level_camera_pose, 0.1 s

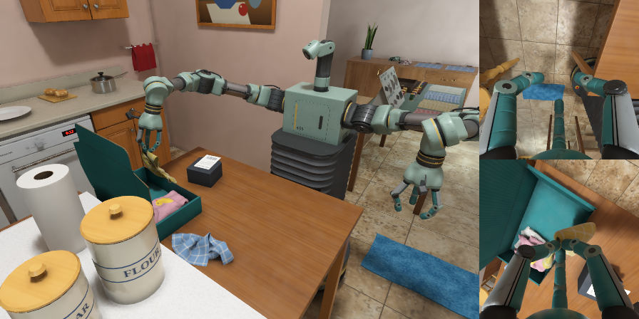R -373 508 980, -26 95 -18, 59 30 75, 3, tips 0 -7 145, 9 7 147, -8 7 147. L 490 529 634, 0 100 0, -100 0 5, 55, tips 0 36 147, 31 -18 146, -31 -18 146. Base. Camera 710, -1 50 87, 100 1 0
R407627495474595482559530575003t500500500i500500500m500500500 L623632409500600500400500505055t500500500i500500500m500500500 B500500500

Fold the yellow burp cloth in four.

R407625496474595482559530575000t500506497i500498499m500497500 L623632409500600500400500504056i500499500
